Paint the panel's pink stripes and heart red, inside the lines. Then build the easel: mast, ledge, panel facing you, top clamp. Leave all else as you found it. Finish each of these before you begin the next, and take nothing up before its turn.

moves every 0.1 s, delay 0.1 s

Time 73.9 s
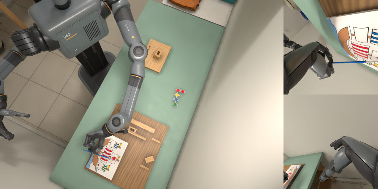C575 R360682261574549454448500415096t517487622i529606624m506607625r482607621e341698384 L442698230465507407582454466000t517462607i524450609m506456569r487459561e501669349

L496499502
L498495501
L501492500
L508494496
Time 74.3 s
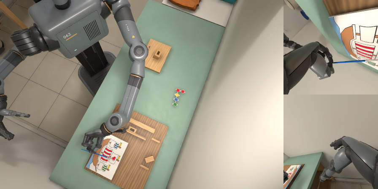C575 R360682261574549454448500415096t517487622i529606624m506607625r482607621e341698384 L440697231464507407582454466000t517462607i524450609m506456569r487459561e501669350

L514498493
L509501495
L500502498
L495504501
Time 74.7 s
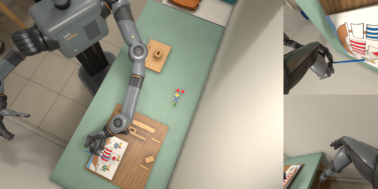C575 R360682261574549454448500415096t517487622i529606624m506607625r482607621e341698384 L444696229464507407582454465000t517462607i524450609m506456569r487459561e500668349

L496506502
L496505503
L495502503
L495500502
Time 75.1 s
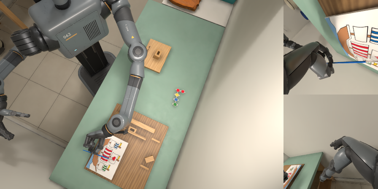C575 R360682261574549454448500415096t517487622i529606624m506607625r482607621e341698384 L442698229464507407582454465000t517462607i524450609m506456569r487459561e500669349

L496499502
L498495501
L501492500
L507494497
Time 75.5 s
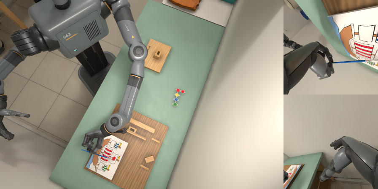C575 R360682261574549454448500415096t517487622i529606624m506607625r482607621e341698384 L441697230465507407582454466000t517462607i524450609m506456569r487459561e500669349

L512498494
L507501495
L499502499
L496504502
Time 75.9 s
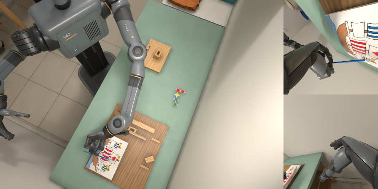C575 R360682261574549454448500415096t517487622i529606624m506607625r482607621e341698384 L443696228464507407582454465000t517462607i524450609m506456569r487459561e500668349

L496506502
L496505502
L497502502
L497500502
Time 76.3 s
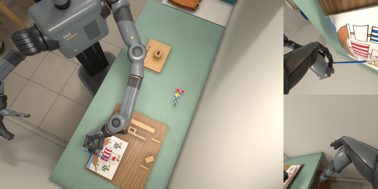C575 R360682261574549454448500415096t517487622i529606623m506607625r482607621e341698384 L442698229464507407582454465000t517462607i524450609m506456569r487459561e499669349

L498499501
L498495501e502494500
L500492500e503492499
L506494498
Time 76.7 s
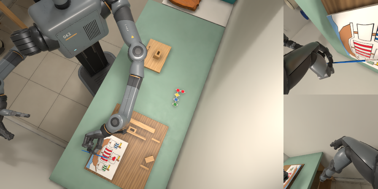C575 R360682261574549454448500415096t517487622i529606623m506607625r482607621e341698384 L441697229464507407582454466000t517462607i524450609m506456569r487459561e500669349

L510499496
L506500496
L499502499
L496504502
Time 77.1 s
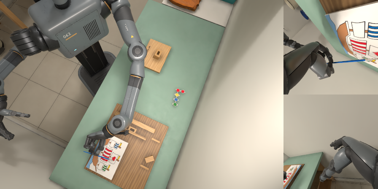C575 R360682261574549454448500415096t517487622i529606624m506607625r482607621e341698384 L443696228464507407582454465000t517462607i524450609m506456569r487459561e500667348

L495506502
L496505501
L496502501
L497500503
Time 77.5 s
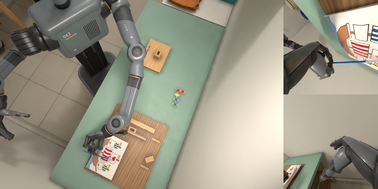C575 R360682261574549454448500415096t517487622i529606624m506607625r482607621e341698384 L441698229464507407582454466000t517462607i524450609m506456569r487459561e499669348

L498500504
L499500504
L499500504
L499500504
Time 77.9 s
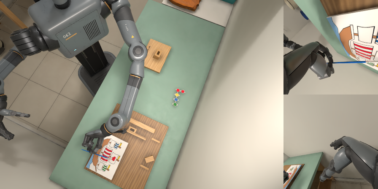C575 R360682261574549454448500415096t517487622i529606623m506607625r482607621e341698384 L441698230465507407582454466000t517462607i524450609m506456569r487459561e500669349

L499500504
L499499503
L498499503
L499495502
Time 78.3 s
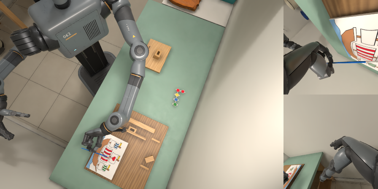C575 R360682261574549454448500415096t517487622i529606624m506607625r482607621e341698384 L440698232465507407582454466000t517462607i524450609m506456569r487459561e502669350

L499492501
hold
L500498500
hold
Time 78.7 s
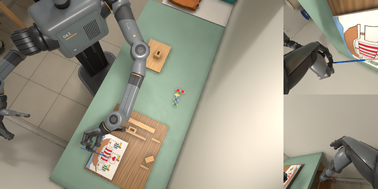C575 R360682261574549454448500415096t517487622i529606624m506607625r482607621e341698384 L440696232465507407582454466000t517462607i524450609m506456569r487459561e503668350

hold
L503486502
L507473506501500500500
L521474515505500501500
L534483525508500502500
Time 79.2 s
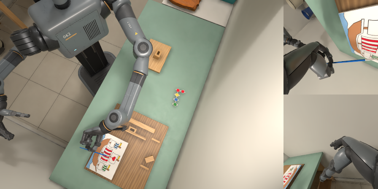C575 R360682261574549454448500415096t517487622i529606623m506607625r482607621e341698384 L442689234465508407582455465000t517462607i524450609m506456569r487459561e507664351

L542488530509500502500
L543491532510501502500
L542492532510501503500
L542493531510500503500
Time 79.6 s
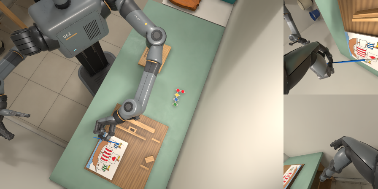C575 R360682261574549454448500415096t517487622i529606624m506607625r482607621e341698384 L460684247465520409583462459000t517462607i524450609m506456569r487459561e522656361

L537496527509500503500
L531497523507500503500
L525499519506500503500e513492520
L524499518505500502500
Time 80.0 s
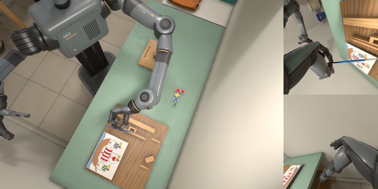C575 R360682261574549454448500415096t517487622i529606624m506607625r482607621e341698384 L475683259464529411585471456000t517462607i524450609m506456569r487459561e532652372

L529499522506500503500
L536499528507499504500
L541499532507499504500
L543500533507499504500
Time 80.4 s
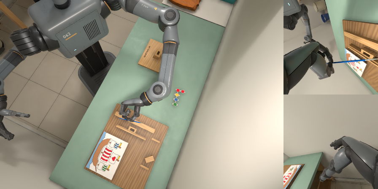C575 R360682261574549454448500415096t517487622i529606624m506607625r482607621e341698384 L488682269464536414587480455000t517462607i524450609m506456569r487459561e537650382

L542500533506499504500
L541500533505499504500
L542499534504498503500
L542499534503498503500e505492532
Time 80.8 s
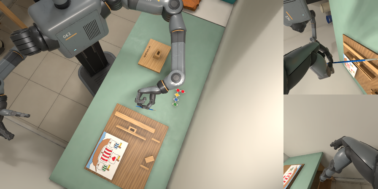C575 R360682261574549454448500415096t517487622i529606624m506607625r482607621e341698384 L506683285463540416589489455000t517462607i524450609m506456569r487459561e542648396

L541499534503499503500
L541499534502499502500
L541498534501498502500
L539499533501498502500
